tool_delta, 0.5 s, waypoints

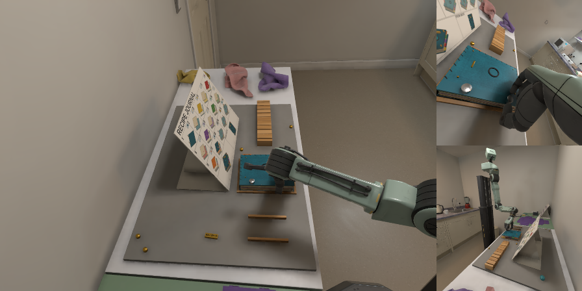R 157 772 642, 2 100 2, 43 -3 90, 17, tips 22 32 129, 23 82 130, 8 52 89, -13 49 79. Base. Camera 817, -6 67 74, 100 8 0

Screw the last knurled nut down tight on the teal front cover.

R503502500499504422492t500501500i501495500m500500501r500500501 B500500500
